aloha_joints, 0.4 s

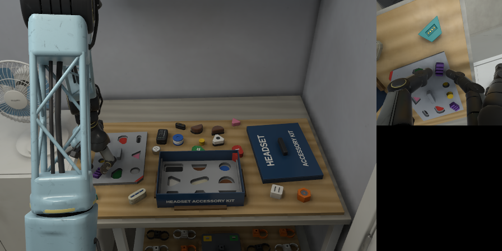R joints 15 33 14 119 -11 28 -49, 632 -19 70, 3 5 -100, 56 83 6, 30, tips 0 -27 175, 30 125 156, 0 25 178, -30 125 157. Torso joints 536. Base. Camera -302 -151 943, 77 -15 -63, -22 -98 -3
[0.264, 0.571, 0.252, 2.073, -0.188, 0.489, -0.863, 0.19, 0.000, -0.027, 0.175, 0.030, 0.125, 0.156, 0.000, 0.025, 0.178, -0.030, 0.125, 0.157, 0.536, 0.000, 0.000, 0.000]

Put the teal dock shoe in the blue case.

[0.439, 0.528, 0.374, 2.165, -0.029, 0.462, -1.449, 0.19, 0.000, -0.028, 0.175, 0.030, 0.126, 0.156, 0.000, 0.025, 0.178, -0.030, 0.125, 0.156, 0.535, 0.000, 0.000, 0.000]
